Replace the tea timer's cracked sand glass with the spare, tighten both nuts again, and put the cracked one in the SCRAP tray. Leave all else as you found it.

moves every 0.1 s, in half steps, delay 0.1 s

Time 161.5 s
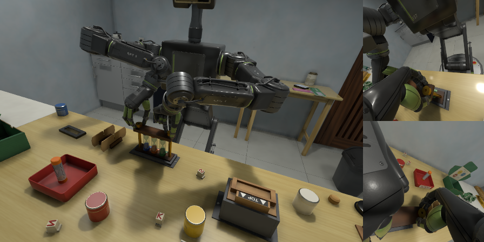C527 R466581395500600500423500436027t515525625i523567625m506566625r490542556l478542551e416516439 L497581383500600500539500408025t515473624i525431625m505436625r490458556l478458551e573541382

R501498506502390500500m500501500 L502500502500390498500
R499496506500392498500r500498502l500499501 L502500502500394500500e578480519
R499498504498402498500t500501500i500501500r500498506l501498505 L500498502500402500500m500497500r500501504l500502502
R500496502498410498500l500499503e457518558 L499498504500410500500i500501500m501497500l501502503
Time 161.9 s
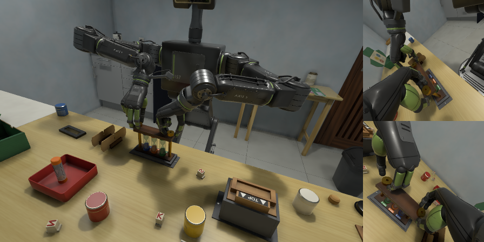C527 R466581396499600501487501401029t515524625i524568625m506568625r490542556l478542551e401518454 L497581383501600500591499459027t515474624i524430625m505434625r490459556l478458551e591539385

R500496500500418498500m501501500l501499505 L499498504500418500500t500501501l500502505e523484509
R500500500500422498500r500500502l500499504 L502500502502424500500r500500505l500501504
R500502502500424498500r500500502 L502504502502426500500l500500504
R500494500498426500500r500500502l500500502 L502500502500426498500r500500504
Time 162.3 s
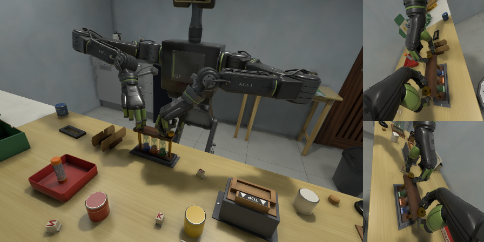C527 R466581396500600501548501412029t515525625i524569625m506569625r490540562l479540557e395521463 L497581383500600500598500521029t515475624i524431625m506432625r490460562l478461556e597535387

R500494500498426500500r500500502e500542490 L502498502498426498500
R500498500500422500500r500500502l501500501e505570477 L500498500498424498500l501500501
R500500502500412500500r500500502e517572461 L500500500500414498500r500500501
R500498502500402498500t500501500i500499500m500498500 L500500500500402498500t500498500i499501500m500501500
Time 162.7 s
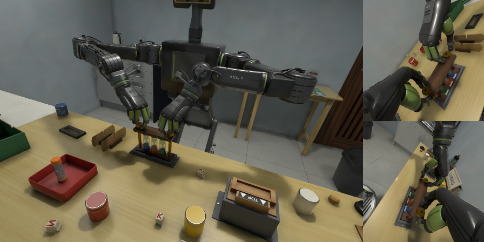C527 R466581395499600500587501451029t515525625i524569625m507569625r490540565l479540559e395530461 L497581383500600500572500569029t515475625i524431625m506432625r490460565l479461559e591534385

R502500500500392498500t500505499m500498499 L502500502498392498500
R502498500498390500500t500502500i500500501m500499500 L502498502499390496500t500497500i500502500m500502500e388464488
R502500500498420500500t500505500i500496500m500495500 L502500500498420498500t500499500i500505500m500505500e416446499
R500500502i500495500 L502500500498466498500m500505500e465456503
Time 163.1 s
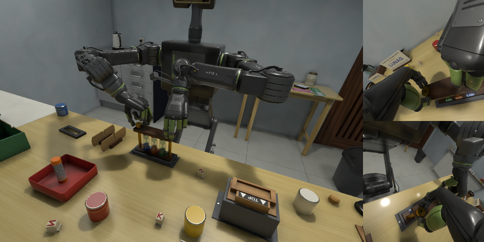C527 R466581395500600500597500525025t515528624i524568625m507567625r490540566l479539559e404537448 L497581383499600501504499600027t515474625i523433625m506433625r490460566l479461559e570531381

Rt500505500i500494500m500495500 Li500505500m500505500
Rt500502499i500499499m500499499 L502500502i500505500m500505500e498484502
R500500500t501508498i499497499m500497499r500500499l500500499 Li500501500m500505500e498488502
R500500500500504502500t502513496i499494498m499495498r500500497l500500497 L500500500500504500500m500505500
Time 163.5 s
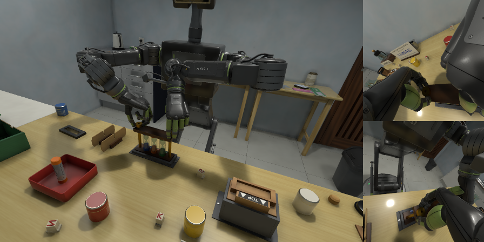C527 R466581396500600500592500538021t515529625i524565626m507564626r490540566l479539559e406538445 L497581383500600500489500599021t515475625i524437626m506439625r490460566l479461559e566524382

R502500502500534502500t502514496i499493498m499493497 L500500502502534500500t501496499i500502499m500501499
R502498502500576500500i499492498r500500497l501500497e459492548 L501500504502576500500t501490498i499505499m500502498r500500499l500500499
R501498504500600500500r500500497 L501500506502602502500t501485496i499508498m500504497r500500497l500500497
R503498505500606500500t501514496m500494498l501501498e453476566 L501500504501608504500t500483495i499509497m500507497
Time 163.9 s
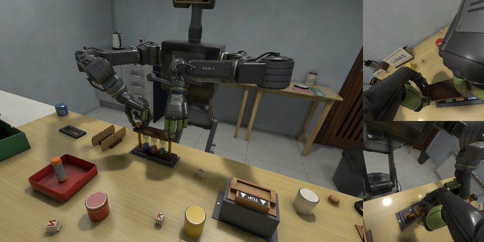C527 R465581395499600500599501512018t515531624i524565625m506563625r490540563l479539556e401537451 L497581383500600501516499599019t516474625i524438625m506441625r490460566l479461559e573524382

R503498503500598500500r500500497l500500498e468464553 L501500504501600504500t500485496i499510497r500500497l501500497
R502498500498588500500 L501498504499590504500r500500497
R502500500498580500500r499500497l500500498 L500498502500582502500t499486496m499507497r500500497l501499498
R502500502500578500500 L502498502502578502500r500500497l500500498
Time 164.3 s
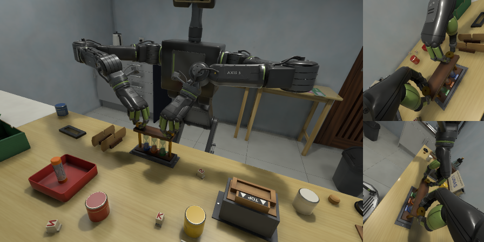C527 R465581396499600500582501443018t515530624i524564625m506563625r491540559l479540554e394530462 L497581383500600500577500563018t516472624i524438626m507441625r490460562l479461555e592526386

R502500502500578500500e503496497 L502496502502578502500
R502500500500578500500r500501499l500501499 L502496500501576504500r500499497l500500498
R500500500500578500500 L502496500499576504500
R502498498500580502500 L500494500500580502500
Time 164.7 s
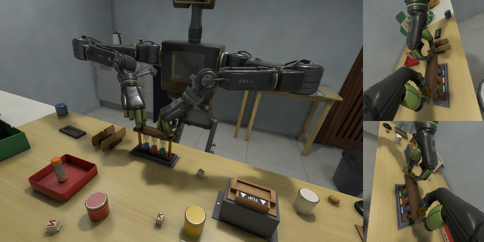C527 R466581396500600500539500408018t514531624i524564625m506563625r490540558l479540552e394528463 L496581383501600500599499511017t515472624i525438626m506441625r490460559l479460553e597528387

R502500498500584502500t503514496r500501499l500501499 L500494500500584502500r499499499l500499499
R500500498500594500500 L502494500500594502500e444574484
R500500498500606500500 L504494501500606500500
R502500498500612502500r500502499e580482415 L504496501500610500500t500487497r500499499l500499499
